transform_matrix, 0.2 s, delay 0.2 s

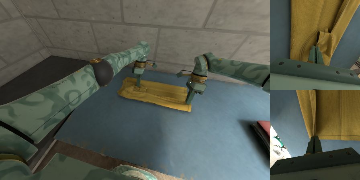R 525 -192 865, -41 2 -91, 91 -1 -41, 3. L 599 103 853, -31 0 -95, -95 -1 31, 2. Base. Camera 172 19 1298, 64 16 -76, 24 -97 0
right matrix: 0.018 0.911 -0.413 0.525 1.000 -0.012 0.017 -0.192 0.011 -0.413 -0.911 0.865; gripper: 0.003
left matrix: 0.007 -0.951 -0.308 0.599 -1.000 -0.007 0.000 0.103 -0.002 0.308 -0.951 0.853; gripper: 0.002
base: 0.000 0.000 0.000

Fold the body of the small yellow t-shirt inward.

right matrix: 0.011 0.879 -0.476 0.531 1.000 -0.003 0.016 -0.192 0.013 -0.476 -0.879 0.855; gripper: 0.000
left matrix: 0.007 -0.951 -0.310 0.599 -1.000 -0.007 -0.001 0.103 -0.001 0.310 -0.951 0.853; gripper: 0.000
